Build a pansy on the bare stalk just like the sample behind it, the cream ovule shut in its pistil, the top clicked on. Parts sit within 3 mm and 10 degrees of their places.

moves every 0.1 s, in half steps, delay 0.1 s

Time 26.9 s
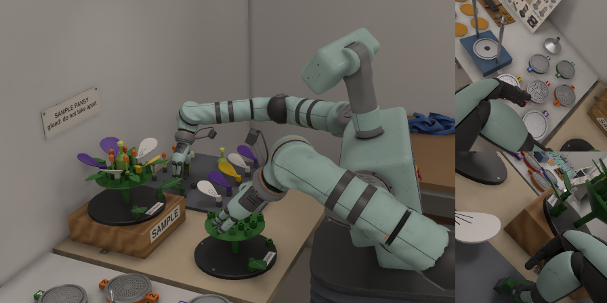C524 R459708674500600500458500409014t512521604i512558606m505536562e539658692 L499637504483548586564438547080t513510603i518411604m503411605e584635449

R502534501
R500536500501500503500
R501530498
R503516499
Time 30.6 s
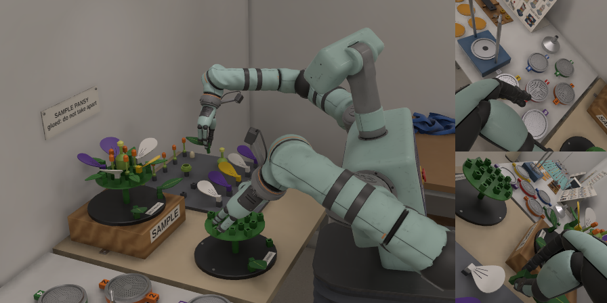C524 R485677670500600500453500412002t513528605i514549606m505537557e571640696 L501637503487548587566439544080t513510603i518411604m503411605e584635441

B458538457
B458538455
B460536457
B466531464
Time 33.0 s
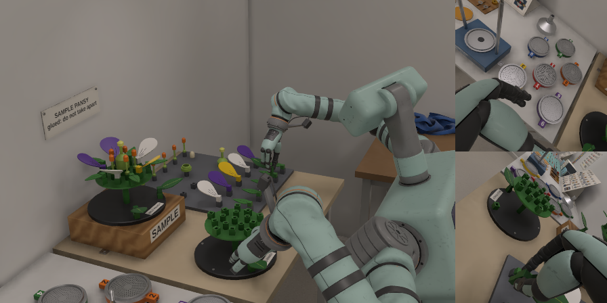C524 R528694658501600500436500423002t513528605i514549606m505537557e611667674 L508654491505548588572438530080t513510603i518411604m503411605e559672421

R504518499501500503500t502504499e494550511 L505520498501500503500e450564516
R505502498e495532507 L507504498e464536510
R505492498e495512502 L508494496
L508494496
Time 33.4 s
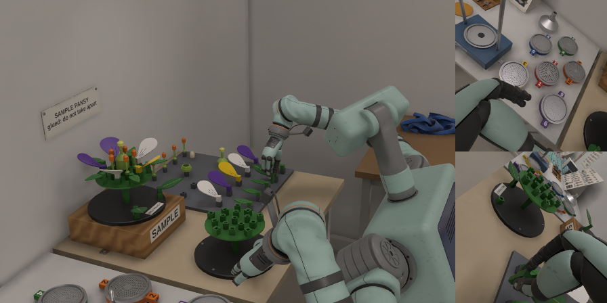C524 R528697658500600501436500423002t514528605i514549606m505537557e611673676 L508658491505548588573439530080t513510603i518411604m503411605e552681423

hold
hold
R500482494500506500500
R499460485500516500500
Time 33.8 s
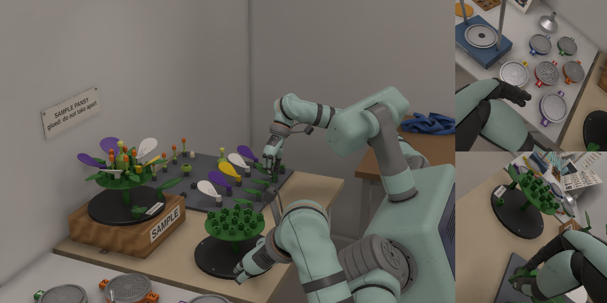C524 R528696657500600500435500424002t514528605i514549606m505537557e611673675 L509657491505548588573438529080t513510603i518411604m503411605e552681423

R500450466501536503500
R498450448503554503500
R496460439503564503500
R495474437501568503500t499504499
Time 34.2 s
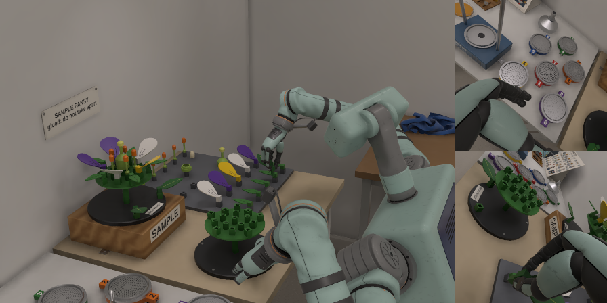C524 R527685647499600503411501454002t515528605i514549606m505537557e614665675 L509657491505548588573438529080t513510603i518411604m503411605e552681423

R495486437501570503500
R495492437502570501500
R493496436502570501500
R494500434504570501500
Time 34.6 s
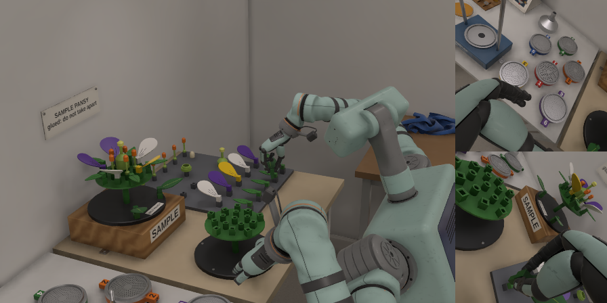C524 R526684635501600506400501499002t514528605i514549606m505537557e606658673 L509658491505548588573438529080t513510603i518411604m503411605e552681423

R496506435504570501500
R493510436502570501500
R493516436502570501500
R495524437503570499500
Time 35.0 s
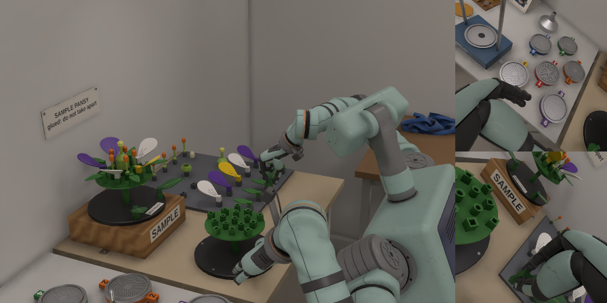C524 R524686620504600508413499550002t513528605i514549606m505537557e585646663 L509658491505548588573438530080t513510603i518411604m503411605e552681423

R495536437503570499500
R495548438503568499500e420430392
R496566447503562499500e433438386
R498578459501550498500e444454384
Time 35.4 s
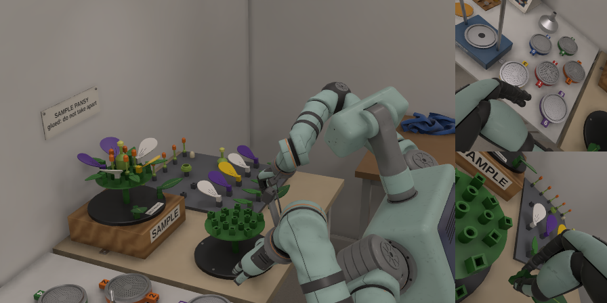C524 R523696606509599507450498586002t513528605i514549606m505537557e567630640 L509658491505548588573438529080t513510603i518411604m503411605e552681423

R500570477500530500500e463474414
R501548492500514500500e477494453
R503524499e487504483
R504506501e496504499
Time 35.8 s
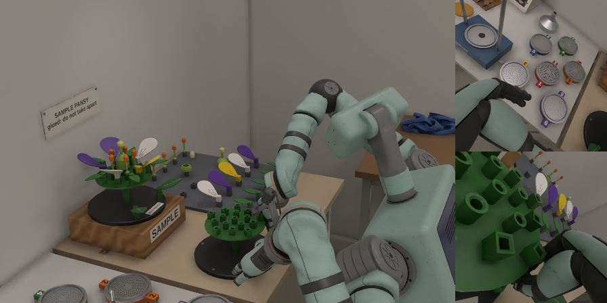C524 R522710602512599506469498595002t513528605i514549606m505537557e562626627 L509658491505548588573438529080t513510603i518411604m503411605e552681423

hold
hold
R503502497499504504500e498492487
R505506498500506506500e499484472
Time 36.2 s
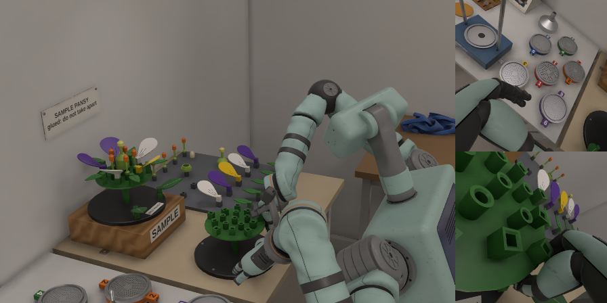C524 R522711602511599506469498595002t513528605i514549606m505537557e562625625 L509658491505548588573438529080t513510603i518411604m503411605e552681423

R504510499501504504500
R502516501e492504487
R501520503e490504486
R501518503e491506490
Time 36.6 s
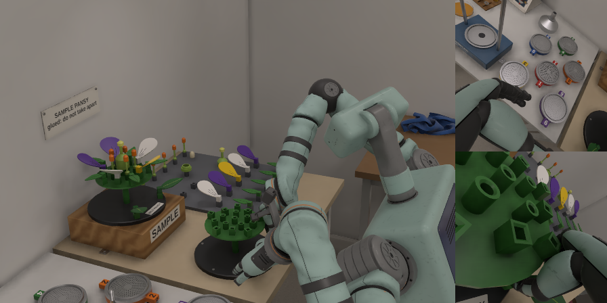C524 R522714601509599505472497596002t513528605i514549606m505537557e561624621 L509658491505548588573438529080t513510603i518411604m503411605e552681423

R503510499
R502508501
hold
hold
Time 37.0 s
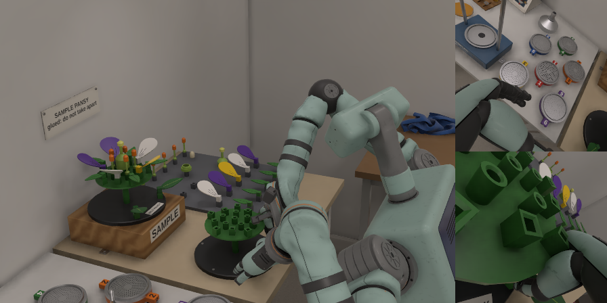C524 R523716601508600505472497596002t514528605i514549606m505537557e561624621 L509658491505548588573438529080t513510603i518411604m503411605e552681423

R500490500
R500480500
R500472500
R503470499
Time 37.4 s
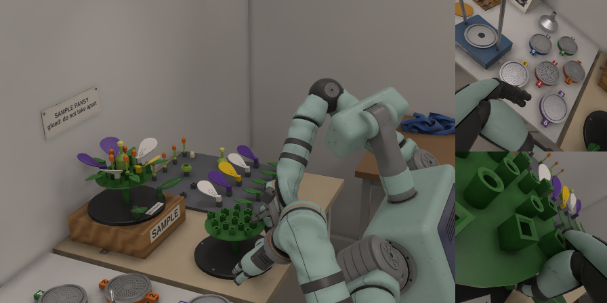C524 R522713601508600505472498596002t513528605i514549606m505537557e562622621 L509658491505548588573438529080t513510603i518411604m503411605e552681423

R504480499
hold
hold
hold
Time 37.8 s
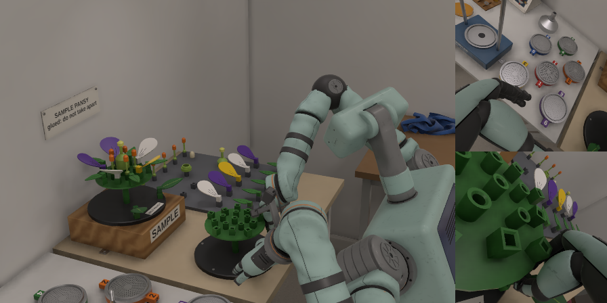C524 R522710601509599505472497596002t513528605i514549606m505537557e563621621 L509658491505548588573438529080t513510603i518411604m503411605e552681423

hold
R504498501
hold
R503498503
hold
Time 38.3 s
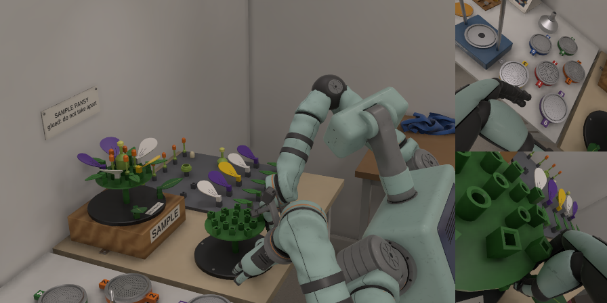C524 R522711601509599505472497596002t513528605i514549606m505537557e563621621 L509658491505548588573438529080t513510603i518411604m503411605e552681423

hold
hold
R502504501500502500500
R500512500501504498500
R500514500
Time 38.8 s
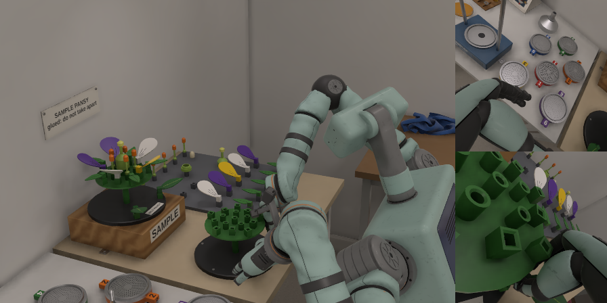C524 R522712602509599505473497596002t513528605i514549606m505537557e562622620 L509658491505548588573438529080t513510603i518411604m503411605e552681423

R502514501
R504516501
R504514501
R502510501
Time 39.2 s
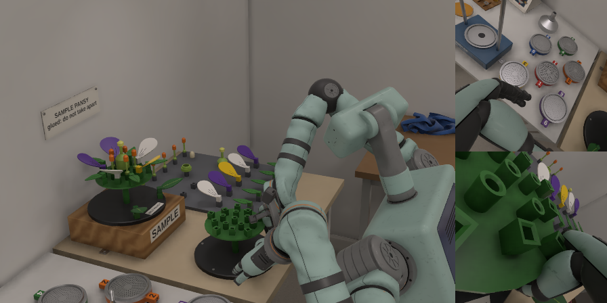C524 R522715602510599506473497596002t513528605i514549606m505537557e561624620 L509657490505548588573438529080t513510603i518411604m503411605e552681423

R500508500
hold
hold
R500494500
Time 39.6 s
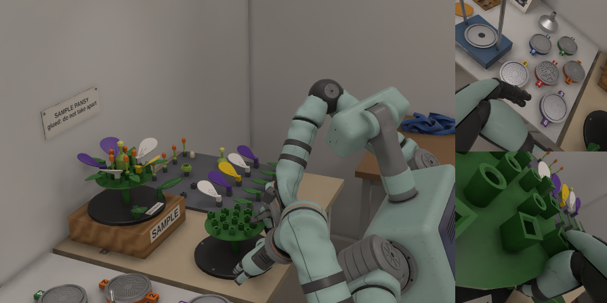C524 R522716602508600505473497596002t513528605i514549606m505537557e561624620 L509658491505548588573438529080t513510603i518411604m503411605e552681423

R500482500
R500474500
R503474499501500498500
R504482499
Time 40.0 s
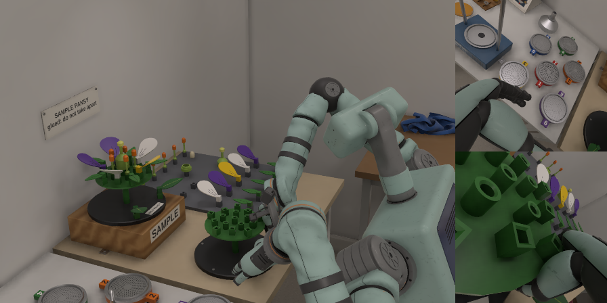C524 R522712601509599505473497596002t513528605i514549606m505537557e563622620 L509658491505548588573438529080t513510603i518411604m503411605e552681423

hold
hold
hold
R501504503501502498500
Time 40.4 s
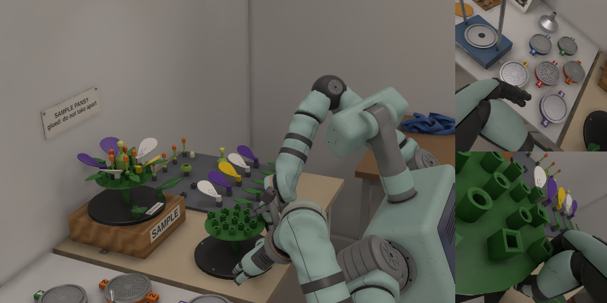C524 R522711601510599505473497596002t513528605i514549606m505537557e563621620 L509658491505548588573438529080t513510603i518411604m503411605e552681423

R501510503
R502514501
R504514501
R504516501
